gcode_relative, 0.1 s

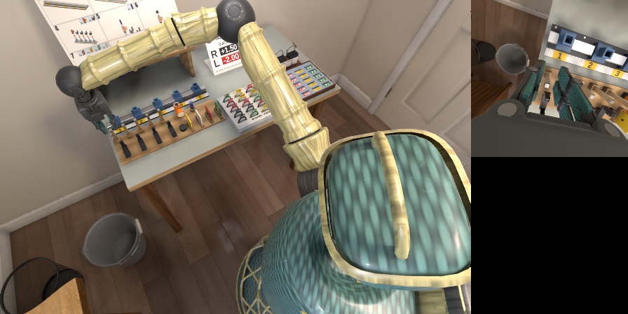R 842 -287 92, 10 -10 -99, -72 -70 0, 27. Base. Camera 232 148 817, 14 -49 -86, -97 -26 -1

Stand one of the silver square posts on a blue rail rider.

G91 G1 X-0.3 Y-0.1 Z-2.2
